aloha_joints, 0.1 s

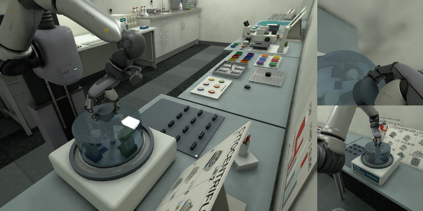R joints 138 -12 10 78 -17 -91 152, 475 -111 211, 1 0 -100, -68 -73 -1, 39, tips 5 13 104, 22 64 105, 5 65 105, -9 36 47. Torso joints 721. Base. Camera 853 -355 489, -52 67 -52, 81 59 -5
[2.417, -0.209, 0.173, 1.361, -0.294, -1.583, 2.659, 0.48, 0.005, 0.013, 0.104, 0.022, 0.064, 0.105, 0.005, 0.065, 0.105, -0.009, 0.036, 0.047, 0.721, 0.000, 0.000, 0.000]

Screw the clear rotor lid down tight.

[2.432, -0.194, 0.188, 1.355, -0.304, -1.608, 2.665, 0.57, 0.008, 0.008, 0.104, 0.022, 0.070, 0.106, 0.005, 0.070, 0.105, -0.009, 0.035, 0.048, 0.722, 0.000, 0.000, 0.000]
